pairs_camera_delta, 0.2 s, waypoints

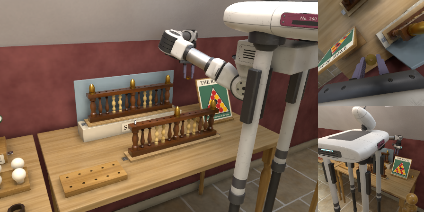R 167 -170 1507, -3 97 23, -99 0 -12, 31. Base. Camera 635, 3 -93 -36

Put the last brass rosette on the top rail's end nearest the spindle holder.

position x=-28 y=+6 z=-53 rotation rx=+0.8 ry=-6.1 rz=-2.2 grip=-31 | base forward=+0 left=+0 turn_left=+0.0
